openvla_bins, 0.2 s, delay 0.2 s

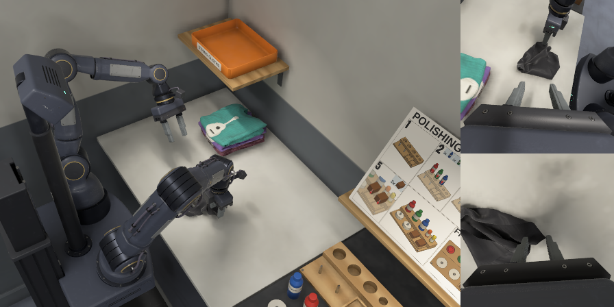R -46 192 1721, -6 66 75, 55 64 -53, 36. L -185 -63 1759, 30 92 26, -68 40 -61, 50. Base. Camera 1404, 3 -70 -72

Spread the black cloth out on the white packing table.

128 134 134 128 128 128 94 128 128 128 128 128 128 117 128 128 128
